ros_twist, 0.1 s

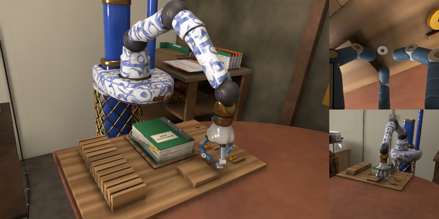R 626 34 41, 0 0 -100, 87 50 1, 29, tips 0 -23 133, 20 12 133, -19 12 133. Base. Camera 1111 -516 524, -77 51 -39, 53 84 6

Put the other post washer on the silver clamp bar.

twist: {linear: {x: -0.008, y: 0.008, z: -0.066}, angular: {x: 0.00, y: 0.00, z: 0.00}}
gripper: {position: 0.029}
thumb: {thumb_x: 0.000, thumb_y: 0.000, thumb_z: 0.000}
index: {index_x: 0.000, index_y: 0.000, index_z: 0.000}
middle: {middle_x: 0.000, middle_y: 0.000, middle_z: 0.000}
cmd_vel: {linear: {x: 0.000, y: 0.000}, angular: {z: 0.00}}
